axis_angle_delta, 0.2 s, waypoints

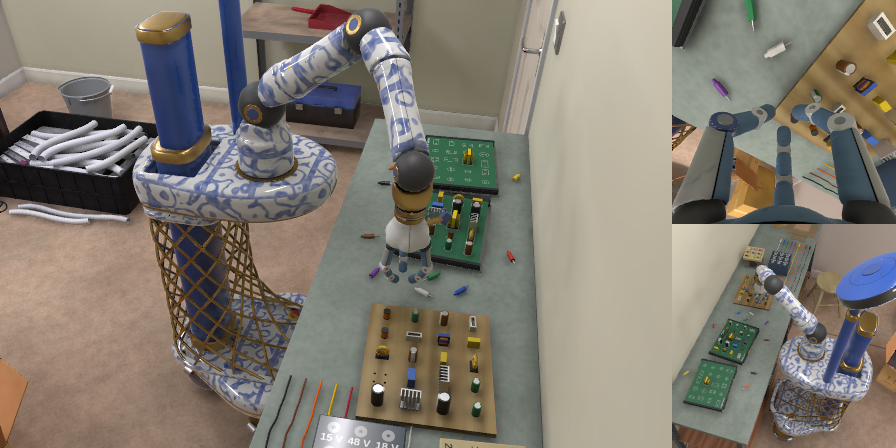R 453 -299 101, 0 1 -100, 19 -98 -1, 23, tips 0 -20 147, 17 10 146, -17 9 147. Base. Camera 520 -1237 940, -17 78 -61, 97 22 0

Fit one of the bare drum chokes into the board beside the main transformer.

position: -0.9 -5.3 -0.3; rotation: -0.11 -0.02 -0.99 4.5; gripper: 2.4; index: 0.1 0.0 0.0; middle: 0.0 0.0 0.0
base: 0.0 0.0 0.0
